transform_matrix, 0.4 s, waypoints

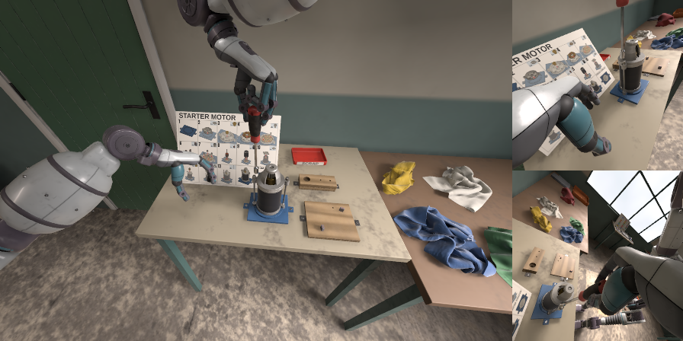R 646 53 381, -18 3 -98, -40 -92 5, 11, tips 24 37 153, 24 82 154, 9 55 79. L 618 244 126, -18 -25 -95, -81 58 0, 84, tips 22 -6 153, 34 -110 155, 9 -110 154. Base. Camera 206 7 610, 72 7 -69, 9 -100 0
right matrix: 0.898 -0.399 -0.184 0.646 -0.402 -0.915 0.026 0.053 -0.179 0.051 -0.983 0.381; gripper: 0.011; thumb: 0.024 0.037 0.153; index: 0.024 0.082 0.154; middle: 0.009 0.055 0.079
left matrix: -0.554 -0.813 -0.181 0.618 -0.773 0.583 -0.250 0.244 0.308 0.002 -0.951 0.126; gripper: 0.084; thumb: 0.022 -0.006 0.153; index: 0.034 -0.110 0.155; middle: 0.009 -0.110 0.154
base: 0.000 0.000 0.000

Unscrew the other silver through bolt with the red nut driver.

right matrix: 0.856 -0.485 -0.180 0.646 -0.486 -0.873 0.044 0.054 -0.179 0.050 -0.983 0.381; gripper: 0.000; thumb: 0.028 0.078 0.135; index: 0.031 0.040 0.135
left matrix: -0.554 -0.813 -0.181 0.618 -0.773 0.583 -0.250 0.244 0.309 0.001 -0.951 0.126; gripper: 0.085; thumb: 0.022 -0.005 0.153; middle: 0.009 -0.111 0.154
